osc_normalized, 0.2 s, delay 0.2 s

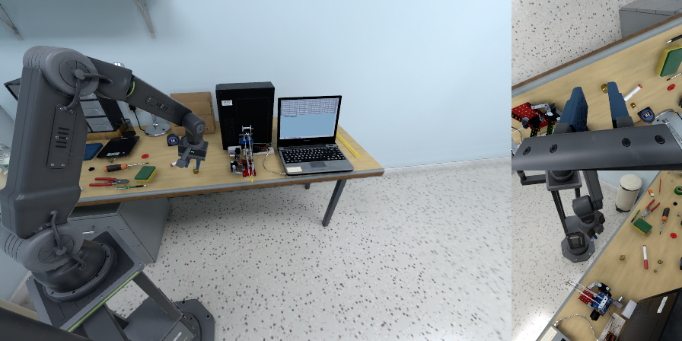R 418 108 170, -7 27 -96, -60 76 26, 31. Camera 88 -449 636, 61 46 -64, 60 -80 0

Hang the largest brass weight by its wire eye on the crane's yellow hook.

[0.069, 0.049, -0.074, 0.098, -0.077, 0.178, 0.35]
